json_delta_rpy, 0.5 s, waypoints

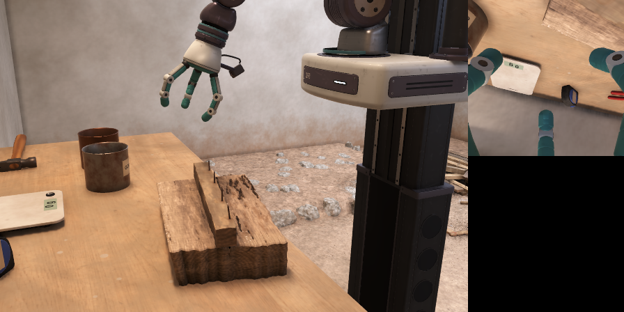R 399 -50 1087, 37 -6 -93, 25 97 4, 77, tips 0 -45 123, 39 23 123, -39 23 123. Camera 626 783 1246, -35 -89 -29, -93 37 0

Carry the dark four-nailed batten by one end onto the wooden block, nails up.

{"arm": {"position": {"x": 19.9, "y": -3.3, "z": 25.5}, "rotation": {"roll": -2.3, "pitch": -14.5, "yaw": 0.3}, "grip": 0.65, "thumb": {"thumb_x": 0.0, "thumb_y": -0.7, "thumb_z": -0.5}, "index": {"index_x": -0.2, "index_y": 0.1, "index_z": -0.2}, "middle": {"middle_x": -0.2, "middle_y": 0.3, "middle_z": 0.0}}}
